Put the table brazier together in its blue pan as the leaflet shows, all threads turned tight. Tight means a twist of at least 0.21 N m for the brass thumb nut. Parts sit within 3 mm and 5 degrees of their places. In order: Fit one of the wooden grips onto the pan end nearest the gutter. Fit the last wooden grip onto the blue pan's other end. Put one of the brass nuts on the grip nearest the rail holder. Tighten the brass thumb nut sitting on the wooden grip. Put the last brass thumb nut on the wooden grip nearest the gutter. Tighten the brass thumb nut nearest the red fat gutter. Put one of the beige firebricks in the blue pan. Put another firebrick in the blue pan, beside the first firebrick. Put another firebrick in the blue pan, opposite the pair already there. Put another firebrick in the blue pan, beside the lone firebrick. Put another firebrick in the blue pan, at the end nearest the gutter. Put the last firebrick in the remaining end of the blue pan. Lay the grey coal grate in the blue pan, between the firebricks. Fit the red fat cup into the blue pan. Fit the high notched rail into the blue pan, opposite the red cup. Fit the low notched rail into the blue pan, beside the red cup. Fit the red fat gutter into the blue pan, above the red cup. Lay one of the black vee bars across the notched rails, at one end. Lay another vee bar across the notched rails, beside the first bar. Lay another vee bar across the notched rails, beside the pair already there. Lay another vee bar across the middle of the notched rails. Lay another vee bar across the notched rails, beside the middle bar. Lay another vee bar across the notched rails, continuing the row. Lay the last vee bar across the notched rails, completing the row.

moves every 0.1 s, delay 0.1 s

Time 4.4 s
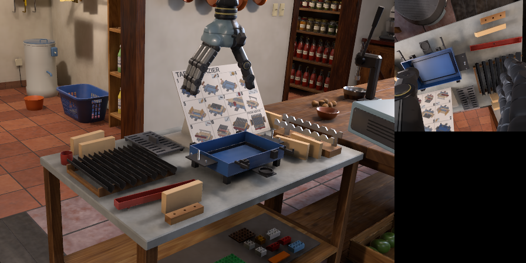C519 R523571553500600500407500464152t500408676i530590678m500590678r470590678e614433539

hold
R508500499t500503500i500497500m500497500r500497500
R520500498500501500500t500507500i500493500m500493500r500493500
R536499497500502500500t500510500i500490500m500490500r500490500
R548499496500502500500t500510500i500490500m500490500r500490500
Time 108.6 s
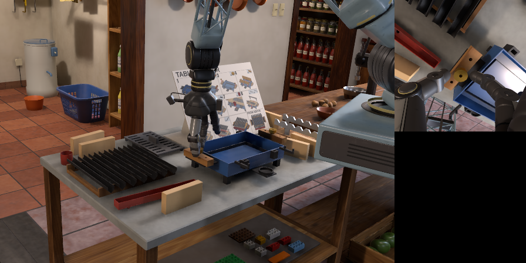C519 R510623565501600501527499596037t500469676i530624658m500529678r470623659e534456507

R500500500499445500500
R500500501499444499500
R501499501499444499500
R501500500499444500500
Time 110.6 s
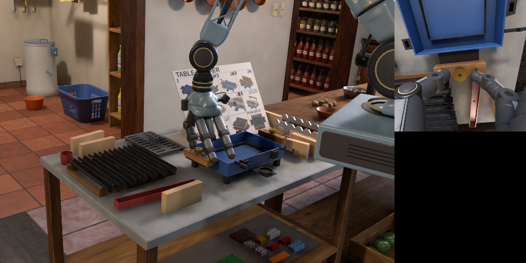C519 R511623565501600501559500419037t500469676i530624657m500529678r470622659e561451557

R500500500500489500500
hold
hold
hold
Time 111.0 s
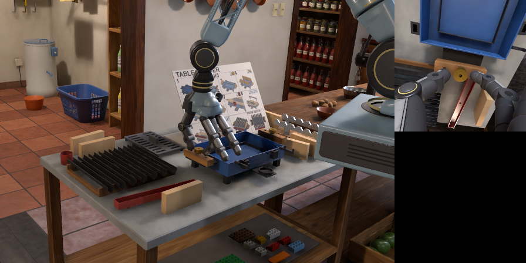C519 R510623566501600501576500435037t500469676i530624657m500529678r470622659e562451560

R501500500t500503500m500497500r500502498
Rt500507500m500493500
Rt500510500m500490500
Rt500503499m500496499
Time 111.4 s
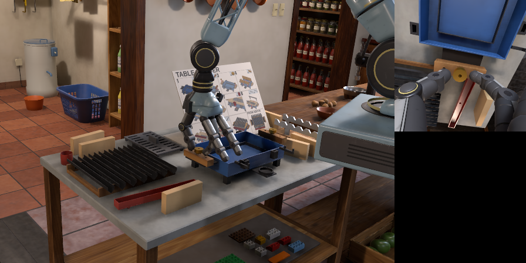C519 R511623566501600501575500434032t500471676i530624657m500527678r470622660e562451560

Rt500510497i500495504m500485495r500500499
R501500500500502500500t500517493i500493506m500475489r500497503
R500500500500511500500t500521491i500493506m500469485r500494505e496498493
R500499500500523500500i500492506m500470486r500493505
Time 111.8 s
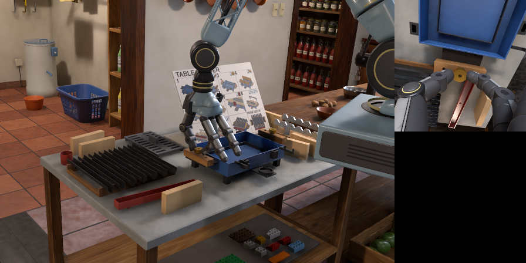C519 R511623566501600501575500434021t500476675i530621660m500520677r470619662e562451560

R500499500500538500500t500521491i500492506m500470486r500493505
R500499500500549500500t500521492i500492506r500494504
R500499500500555500500i500492505r500493505
R500499500501557500500i500492505r500493505
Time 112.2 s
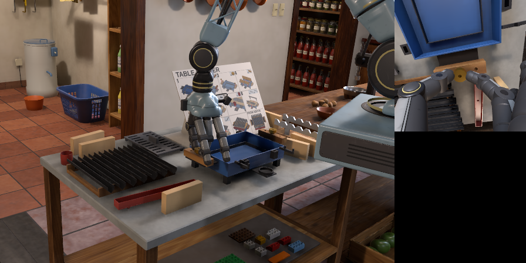C519 R511623565501600500536500407020t500477675i530612667m500520677r470611668e559450554

R500499500501557500500i500493504r500495503e486497471
R500499500501556500500i500493504r500500499
R501499500501556500500
R501499500501556500500t500520492i500495502m500471487
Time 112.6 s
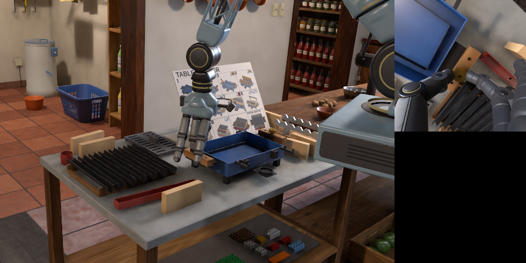C519 R510623565501600500458501409019t500477675i530603673m500520677r470602674e553449544

R501499500501557500500
R500499499500556500500i500497501
R500499499500556500500t500519492i500496502m500471487
R500499500501556500500e486502472
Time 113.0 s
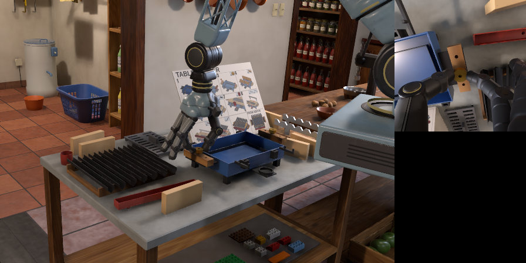C519 R510623565501600500406501467020t500477675i530598675m500520677r470602674e549450536

R500499499501556500500
R500499499501556500500t500518493i500499500m500472488
R500499500501556500500
R500499499501556500500
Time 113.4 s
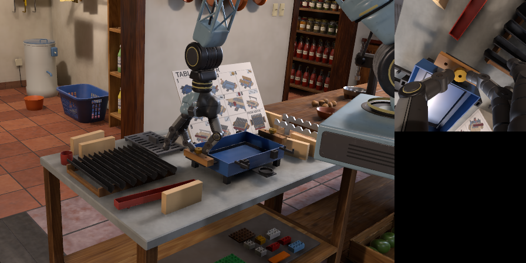C519 R510623565501600500411501545020t500477675i530594677m500520677r470602674e543451526

R500499499501556500500e486508469
R500499499501556500500m500473488
R500499499501556500500
R500499500501555501500t500517493
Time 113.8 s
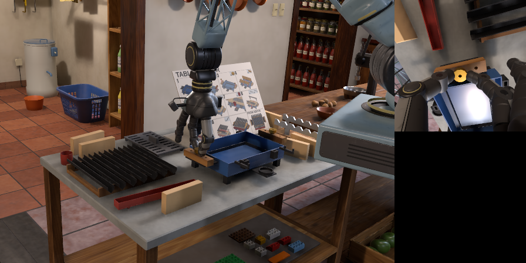C519 R510623565501600501469500595020t500477675i530594676m500520677r470602674e537454514

R500499500501553501500
R500499499501551500500e487513471
R500499500500551500500
R500499500501551500500
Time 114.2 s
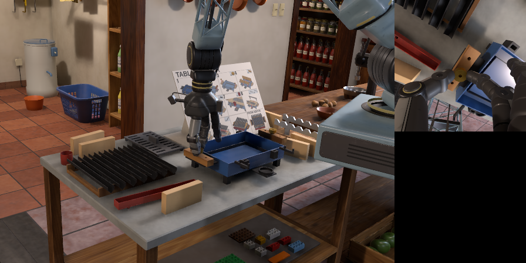C519 R510623565501600501543499590020t500478675i530594676m500520677r470602674e532458504

R500499500501551500500e488515473
R500499500501550500500
R500499500501549501500
R500499500501548501500e491515477
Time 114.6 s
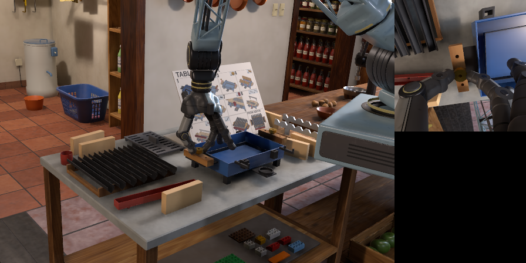C519 R510623565501600501588498547020t500478675i530594676m500521677r470602674e527465494

R500499500501547500500
R500499500501547500500
R500499500501547501500
R500499500501544501500e493515482
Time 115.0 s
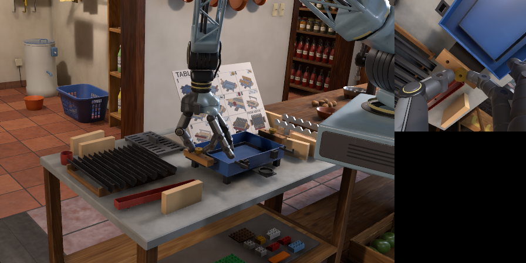C519 R510623565501600501597499474020t500478675i530594676m500521677r470602674e523471486

R500499500500537500500
R500499500500526500500
hold
hold
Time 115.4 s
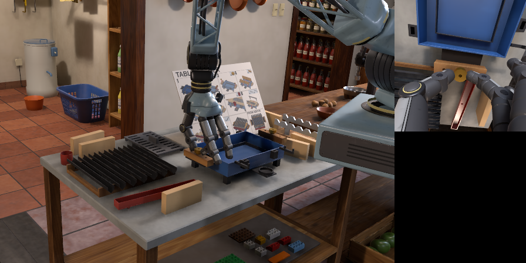C519 R509623565501600500570499429020t500478675i530594676m500520677r470602674e520476480

R500499500500500500500
hold
hold
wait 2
Rt500509497m500485495r500504498
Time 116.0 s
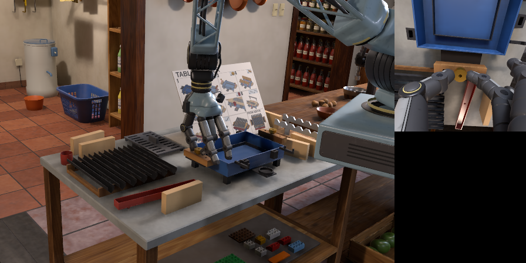C519 R509623565501600500568499427020t500478675i530594676m500520677r470602674e520476480

R501499499t500501500m500498500r500501500
Rt500499500m500501500
R501500499500498500500
R500500500500489500500t500500499m500501499
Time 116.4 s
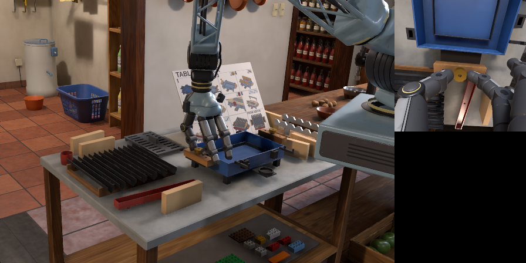C519 R510623565501600500568500427023t500475676i530594676m500522678r470602674e520476480

R500499500500478500500t500500499e503494505
R500499500500466500500t500496500i500506497m500505500r500506497
R501499500499457500500t500493500i500518491m500507500r500509495
R501499500499453499500t500492501i500520489m500506501r500513492e509484518
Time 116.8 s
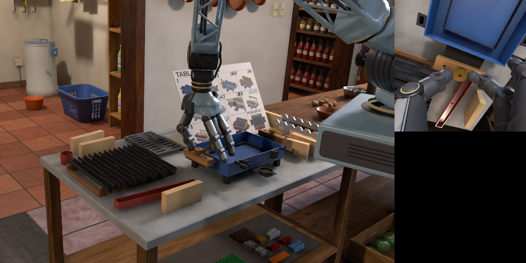C519 R510623565501600501590500455028t500473675i530597675m500525677r470603674e521474482

R501499501499453499500t500496500i500519488r500516488
R500499499499453500500t500499500i500512491r500511492e509485517
R500498500499452500500i500510492r500510492
R500499501499451500500r500507494
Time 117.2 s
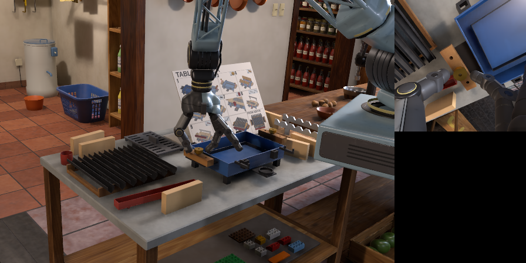C519 R510623565501600500599499512038t500468676i530618663m500529678r470617663e525467490

R500500500499450500500i500504496
R500500500499450500500r500503497
R501500500500449500500e510487522
R500499500500449500500
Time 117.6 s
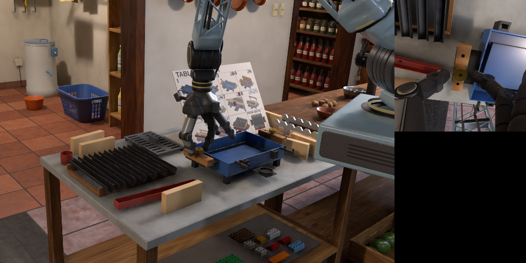C519 R510623565501600500561499579038t500468676i530621660m500529678r470624658e530460500

R500500500499448499500i500503497
R500499501499447499500i500503497
R501500501499446499500i500503497
R501499499499445500500i500503497
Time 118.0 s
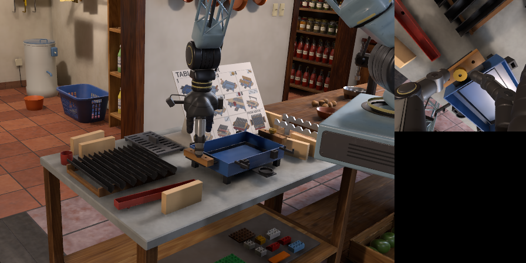C519 R510623565501600501491499600038t500468676i530619662m500529678r470624657e535456509

R500500499499445500500i500506494
R500500501499444500500e513492525
R500500501499444499500i500507494
R500500500499444499500
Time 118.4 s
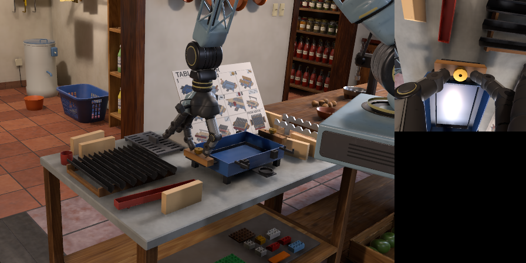C519 R510623565501600501423500564038t500468676i530619662m500529678r470624657e540452520

R500499500499444500500i500503497
R501499501499444500500i500503497
R501500500499444500500
R500500500499444500500i500505496
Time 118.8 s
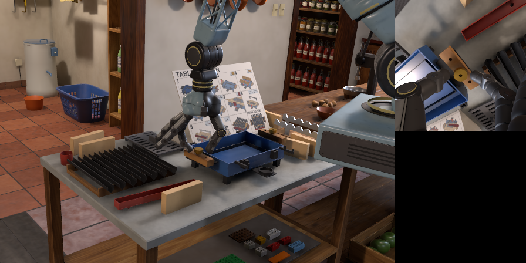C519 R510623565501600501401501489038t500468676i530621661m500529678r470624657e546450530

R500500500499444500500
R500499500499444500500e510499520
R500500500500444499500i500501499
R500500500500444500500
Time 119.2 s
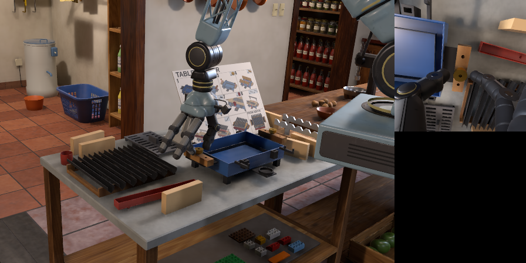C519 R511623565501600500438501421038t500468676i530625657m500529678r470624657e551449540

R501500500499444500500
R501500501499444500500
R500501500500444500500
R499501499500444500500
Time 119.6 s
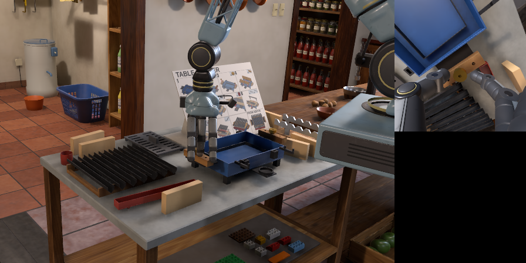C519 R511623566501600501503501400038t500468676i530625657m500529678r470624657e556449549

R500501500499449500500
R501500501499460500500
R500501500500474500500
R500500499500488500500
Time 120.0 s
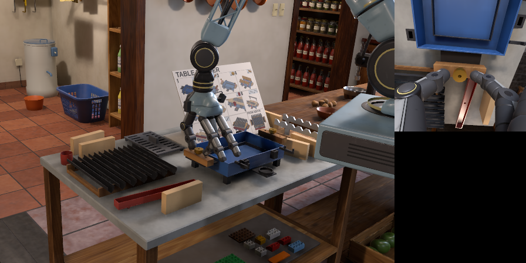C519 R511623566501600501571500430038t500468676i530625657m500529678r470624657e561451558

hold
hold
hold
R499500500500500500500m500498500
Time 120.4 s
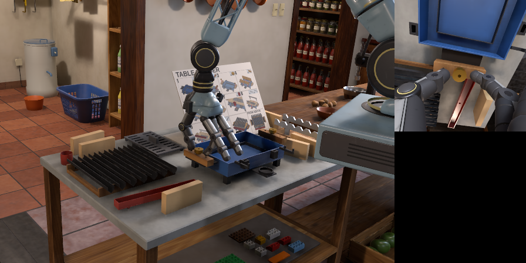C519 R511623565501600501575500434038t500468676i530625657m500529678r470624657e562451559

Rt500504500m500495500
Rt500508500m500491500
Rt500511500m500495500
R500500500t500504501m500495500
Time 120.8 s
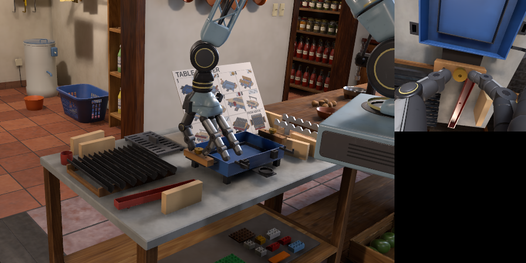C519 R511623566501600501575500434028t500473676i530625657m500524678r470624657e562451560

R500500500500502500500t500504500m500496500
R500500500500511500500t500506498i500497502m500488496r500498502
R500500500500523500500t500514494i500494506m500477490r500493506
R500500500500538500500t500517492i500493506m500473487e489496480
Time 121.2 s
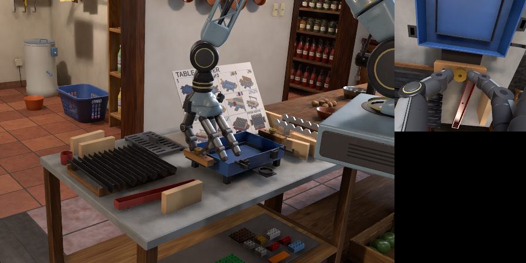C519 R511623566501600500569500427022t500476676i530623658m500521678r470624658e562451559

R500500500501550500500t500515494i500492506m500476490r500492506
R500499500501556500500t500515494i500492506m500475490r500492506
R500499500501557500500t500516494i500492506r500492506
R500499500500556500500i500492505r500492505
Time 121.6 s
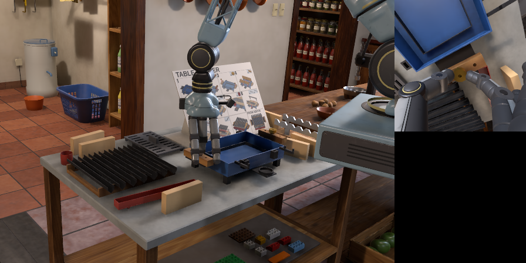C519 R510623565501600501516500401020t500477675i530615665m500520678r470615664e556450550

R500499500501556500500i500492505r500492505
R500500500501556500500i500492505r500492505
R501500500501556500500i500492505r500492505
R501499500501556500500i500492505m500476490r500492505
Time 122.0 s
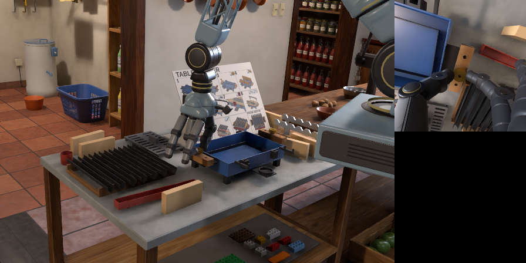C519 R510624565501600500433501426020t500477675i530605671m500520678r470605672e551449542

R501499500501556500500e487501472
R500500500501556500500
R500500500501556500500t500515495i500499500m500476490r500499500
R501500500501557500500
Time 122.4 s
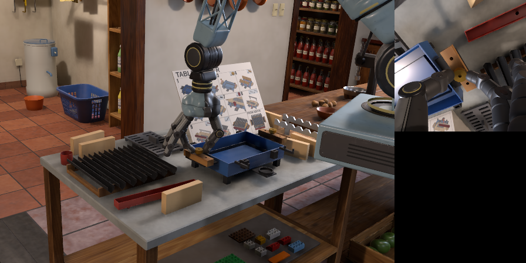C519 R510623565501600500400501496020t500477675i530598675m500520678r470598676e546450532

R501500499501557500500m500477491
R501500499501556500500i500498500r500498500
R500500499501556500500t500514495i500497501r500497501e486507471
R500500499501556500500
